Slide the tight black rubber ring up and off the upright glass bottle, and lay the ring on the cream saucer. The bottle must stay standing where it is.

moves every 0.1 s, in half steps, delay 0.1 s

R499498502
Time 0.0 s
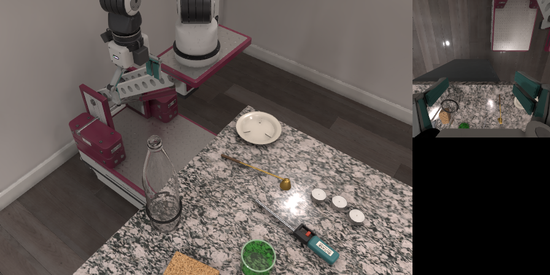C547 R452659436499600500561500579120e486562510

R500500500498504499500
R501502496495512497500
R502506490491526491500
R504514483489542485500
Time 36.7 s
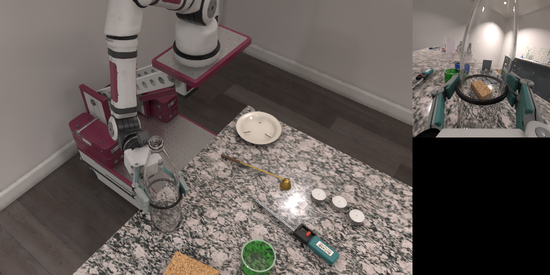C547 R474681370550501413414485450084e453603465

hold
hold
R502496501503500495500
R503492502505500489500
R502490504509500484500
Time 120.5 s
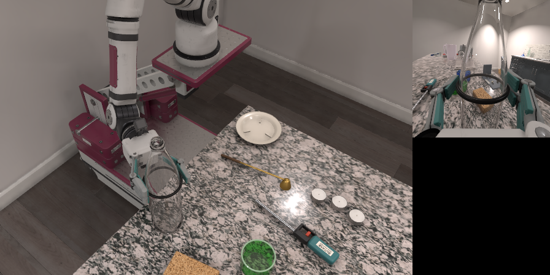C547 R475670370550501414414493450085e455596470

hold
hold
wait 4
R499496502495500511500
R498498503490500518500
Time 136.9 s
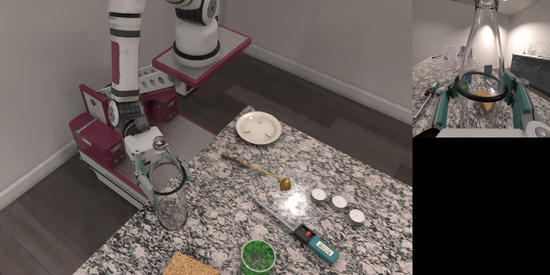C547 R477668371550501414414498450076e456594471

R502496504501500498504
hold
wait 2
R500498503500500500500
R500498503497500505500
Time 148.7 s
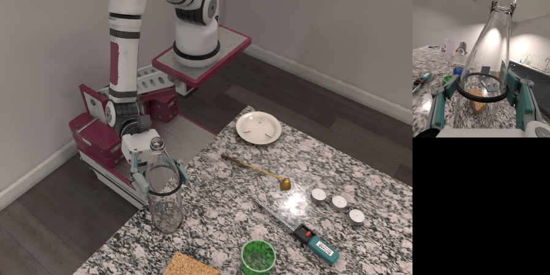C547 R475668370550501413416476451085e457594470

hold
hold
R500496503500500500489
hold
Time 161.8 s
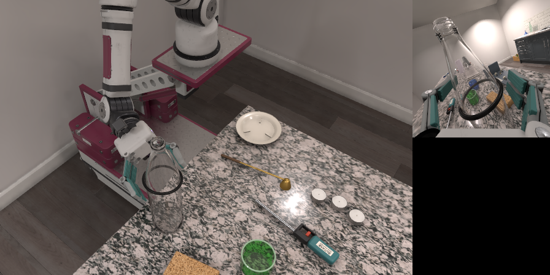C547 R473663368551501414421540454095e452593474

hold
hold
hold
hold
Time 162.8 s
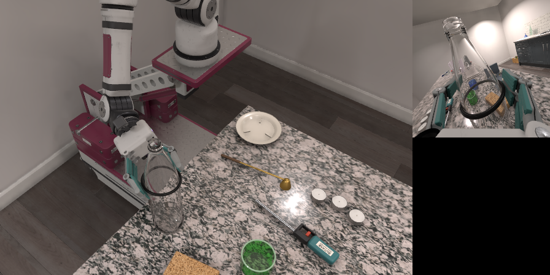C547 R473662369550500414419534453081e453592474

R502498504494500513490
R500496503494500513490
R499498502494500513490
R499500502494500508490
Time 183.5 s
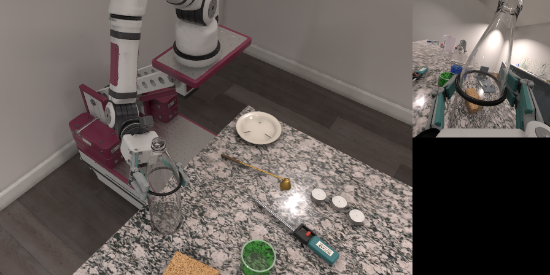C547 R475669369550501413418467453089e458595470

hold
R499498502501500498500
R499502502505500493500
R499502502506500487500
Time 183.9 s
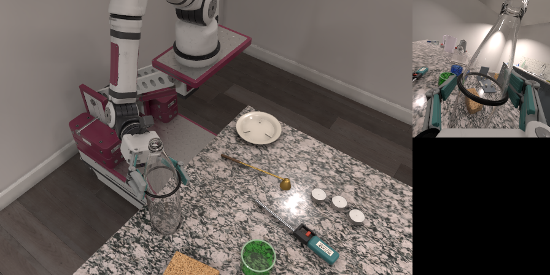C547 R475669369550501413418468452095e458595470

R499500502504500491500
hold
hold
hold
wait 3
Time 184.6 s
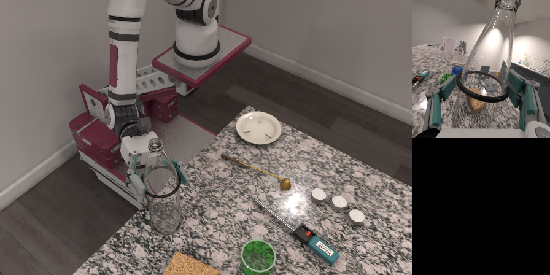C547 R475670369550501413416474451095e457595469

R500494503506500487500
R500494503513500478491
R500494503510500482500
hold
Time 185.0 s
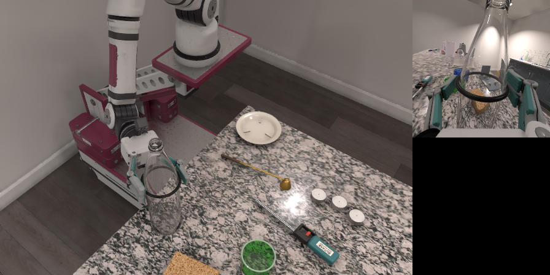C547 R475669369550501413414486450086e456595470

hold
R499496502499500502500
R499496502495500511500
R499496502489500519500
R500496503487500522500
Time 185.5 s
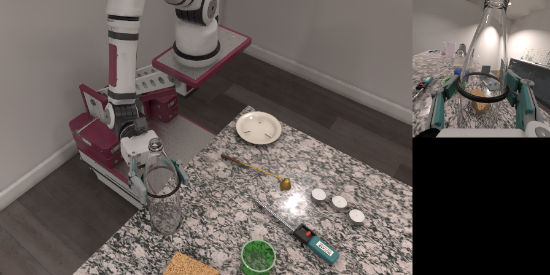C547 R475669369550501413415484451086e456595470

R500496503488500521500
R500494503492500511500
R499494502
R499494502499500502500
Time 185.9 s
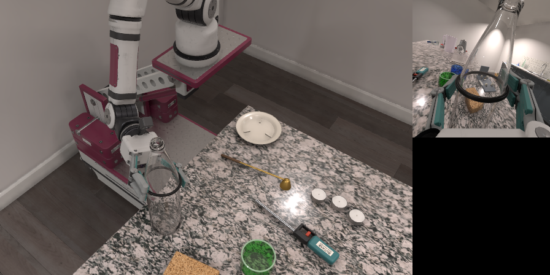C547 R475669369550501413418468452085e458595469

R500494503499500502480
R500494503
hold
hold
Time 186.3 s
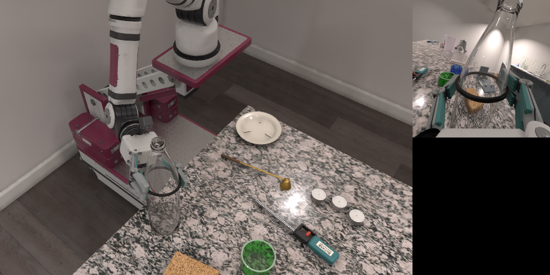C547 R475669369550501413418468452082e458595469

hold
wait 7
R499496502500500500500
R499494502501500498500
R500492503502500497500
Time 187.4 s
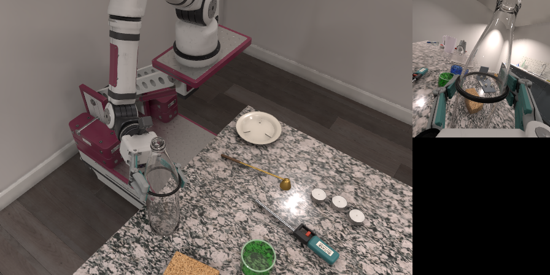C547 R474669369550500413418469452081e457595469

R500492503505500493500
R500490503505500493500
R499490502503500492500
R502492501503500492500
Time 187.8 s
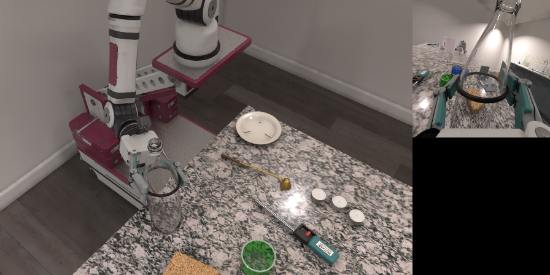C547 R474668369550501413417474451081e457595470

R502492501503500495500
R500492503502500497500
hold
hold
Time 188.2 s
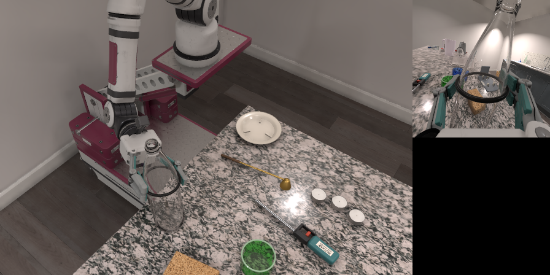C547 R474668369550501413416478451081e457594470

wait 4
R500494503497500505500
R500496503493500510500
R499502502494500508500
R499504502
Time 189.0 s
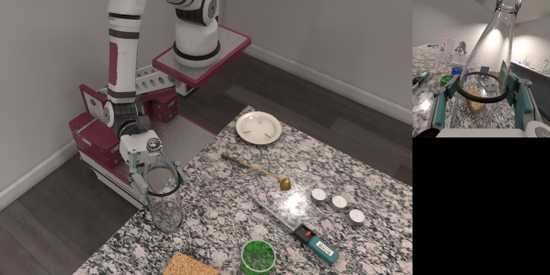C547 R474668369550501413417474452081e457595470

R499500502501500498500
R500498503502500497500
R500498503503500495500
R500496503505500493500
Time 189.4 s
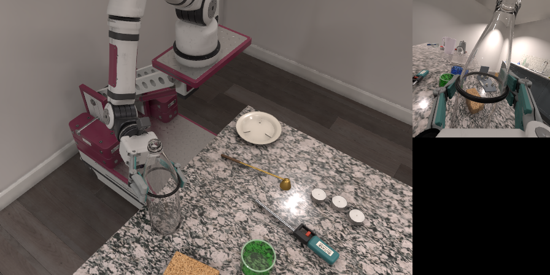C547 R474669369550501413417473452081e457595469

hold
hold
hold
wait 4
R502496504503500495500
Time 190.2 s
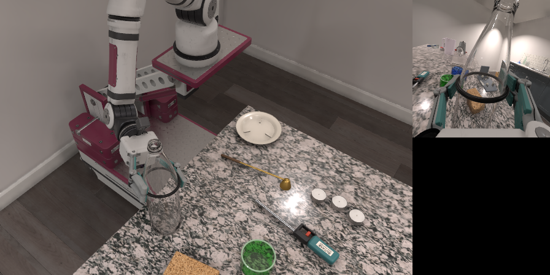C547 R474669369550501413416475452080e457595469

R502496504506500492500
R500496503506500492500
R500496503503500492500
hold
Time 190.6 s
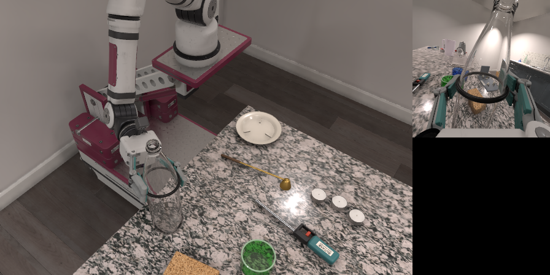C547 R474669369550501413415479451080e457595470

R500496503503500495500
hold
hold
hold
hold
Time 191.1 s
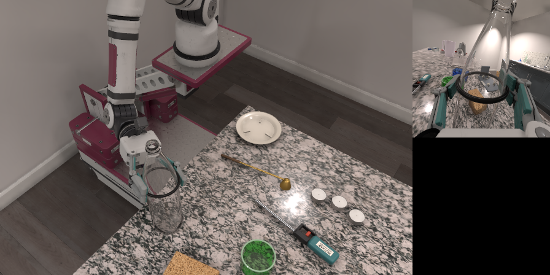C547 R474669369550501413415481451080e456595470

hold
R502498504500500503500
R502498504498500506500
hold
R499498502499500502510
R499498502499500502506
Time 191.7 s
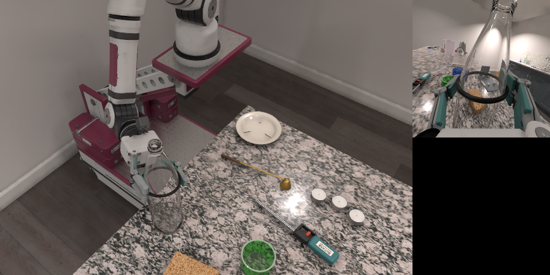C547 R475669369550501413415478451079e457595470

hold
hold
hold
hold
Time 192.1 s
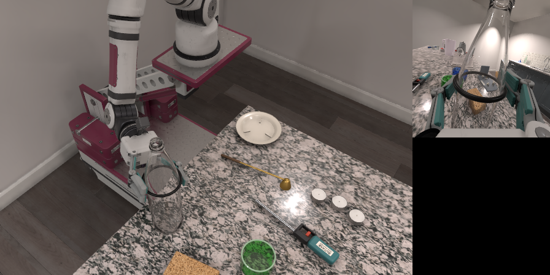C547 R474669369550501413416478451086e457595470

hold
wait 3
R504496505504500491500
R507496507509500484500
R504494508503500495500
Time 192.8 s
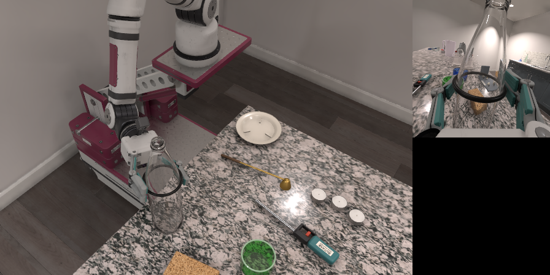C547 R475669369550501413415483451086e457595470

R500494503497500508500
R499496502494500508500
hold
R500496503
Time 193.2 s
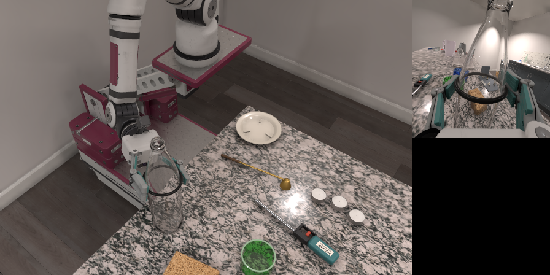C547 R475669369550501413415480451086e457595470

R500496503500500500488
hold
hold
hold
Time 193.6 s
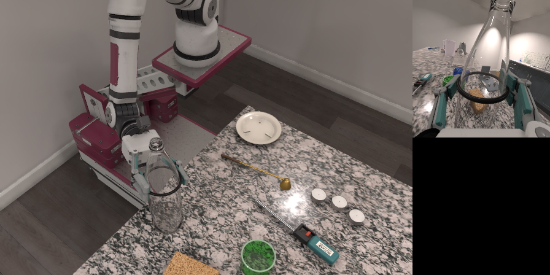C547 R475669370550501413415480451080e457595470

hold
R502494501500500500493
R502494501500500500504
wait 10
R500494503501500498500
R500494503503500495500
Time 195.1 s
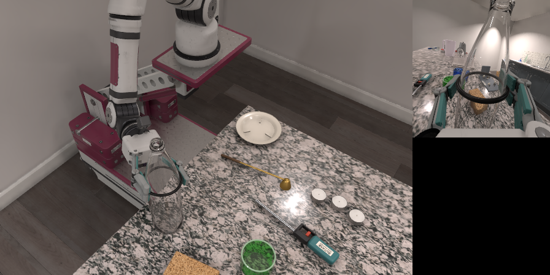C547 R475669369550501413415480451080e457595470

R500494503503500492500
hold
hold
hold
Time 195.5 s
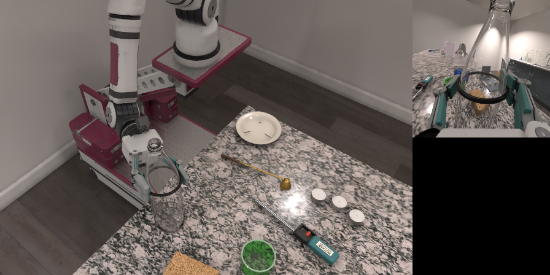C547 R475669369550501413414484451080e457595470

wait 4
R500496503498500503500
R500496503497500508500
R498498503
R499500502
R499500502501500498500
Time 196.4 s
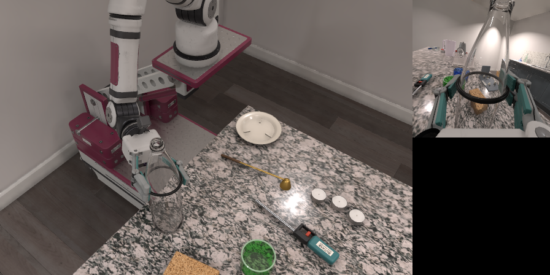C547 R475669370550501413415480451080e457594470

R500500503502500497500
R500500503502500494500
R500498503505500493500
R500498503505500493500
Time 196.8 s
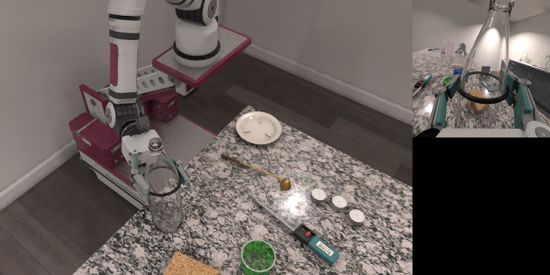C547 R475669369550500413415482451080e457595470

R502500504
Re492502501
hold
hold
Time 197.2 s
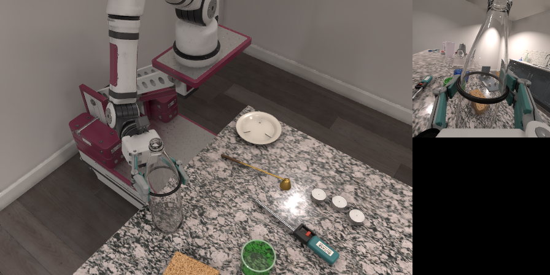C547 R475669369550500413414483451080e456595470

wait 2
R500500503505498496500
R500498503506498492500
R500498503507500490500
R502498504506500492500
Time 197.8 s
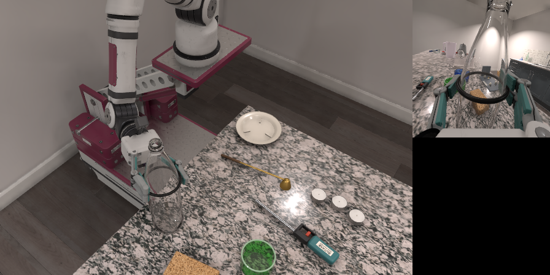C547 R475669369550500414415485450080e455595470

R502500504505500493500
hold
hold
hold
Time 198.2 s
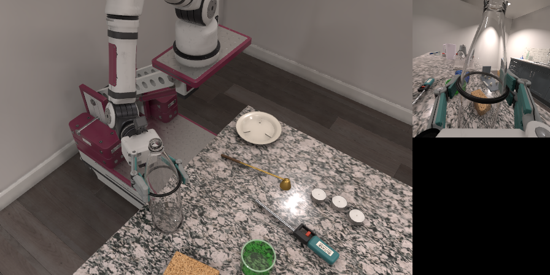C547 R475668369550500414414488450079e455595470

hold
hold
R502500504504500498500
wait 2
R500500503
hold
R500498503505500493500
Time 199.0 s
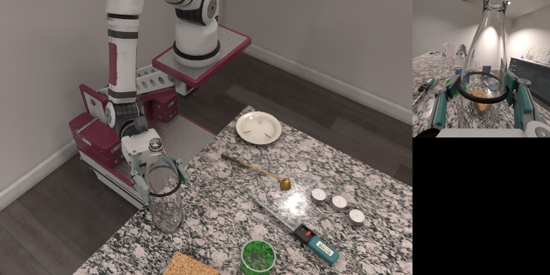C547 R475668369550501413414488450079e455595470

R500498503506500492500
R500498503506500492500
R502498504506500492500
hold
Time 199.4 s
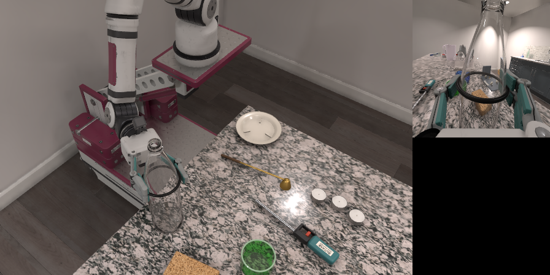C547 R475668369550500413414492450079e455595471

hold
hold
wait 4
R500498503505500493500
R500498503507500490500
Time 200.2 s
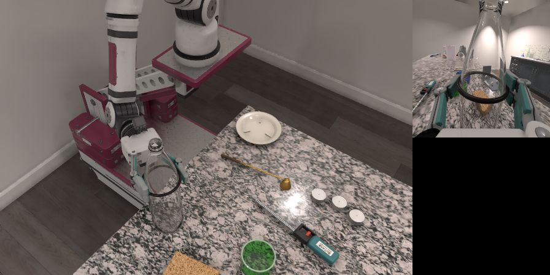C547 R475668369550500413414493450079e455595471

R502498504507500490500
R502498504506500492500
hold
hold
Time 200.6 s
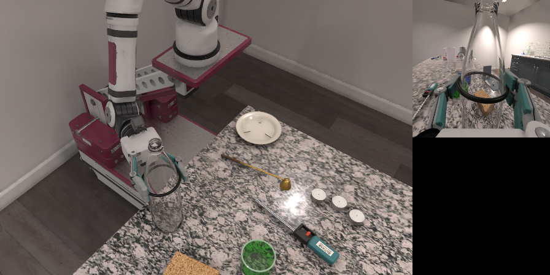C547 R475668369550500413413498450079e455594471

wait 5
R502500504502500501500
R502498504500500503500
R500498503500500503500
R499498502499500502510
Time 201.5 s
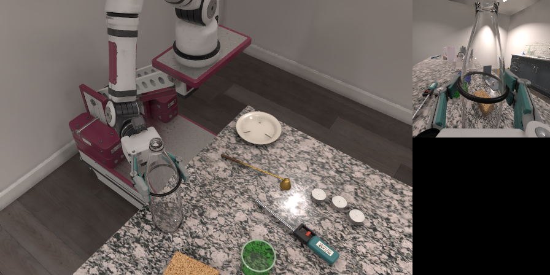C547 R475668370550501413413497450079e455594471

R499496502500500500506
R499496502
hold
hold
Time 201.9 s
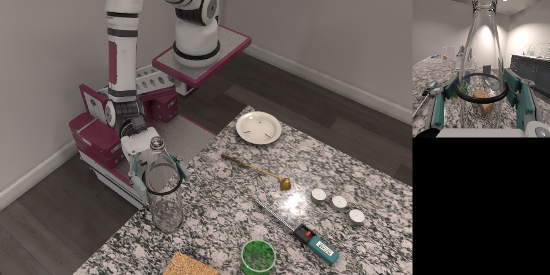C547 R475668370550501413413497450086e455594471

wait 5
R502496504495500507500
R501496506491500516500
R501494506491500516500
R500494503491500513500
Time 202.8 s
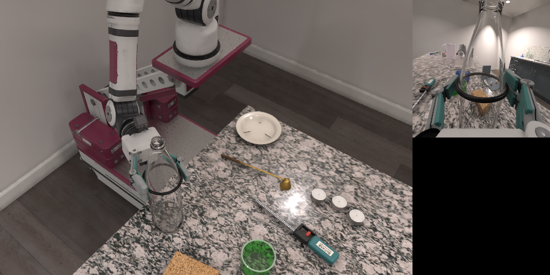C547 R475668370550501413414488450085e456594471

hold
hold
hold
R500496503500500500489
hold
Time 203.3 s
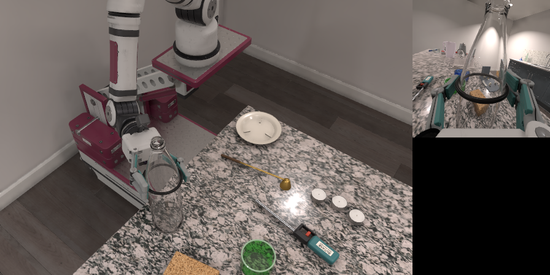C547 R475668370550501413415483451085e456594471

hold
hold
hold
hold
R500496503500500500505
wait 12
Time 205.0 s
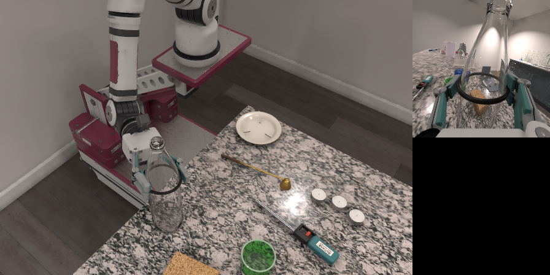C547 R475668370550501413415483451079e456594471

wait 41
R499496502
hold
hold
hold
R500498503500500500510
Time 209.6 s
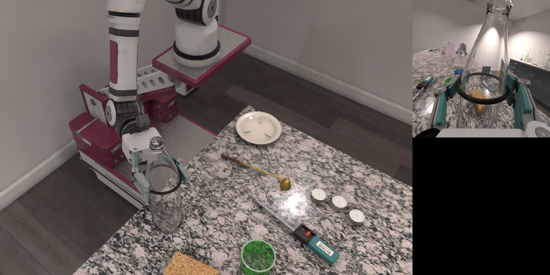C547 R475668370550501413415483451079e456594471

R500498503500500500505
hold
hold
hold
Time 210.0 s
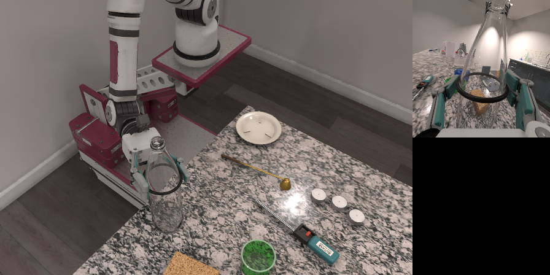C547 R475668370550501413415483451085e456594471

R499498502
R499500502500500500490
hold
hold
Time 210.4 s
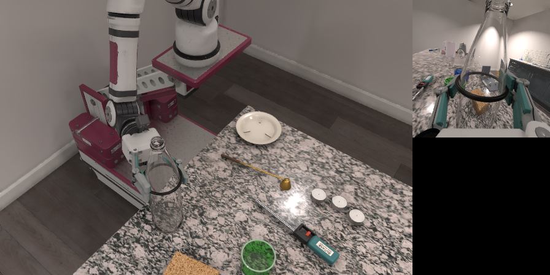C547 R475668370550501413415483451077e456594471

hold
R499498502500500500497
hold
hold
R500498503
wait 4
R499498502500500500510
R499498502500500500508
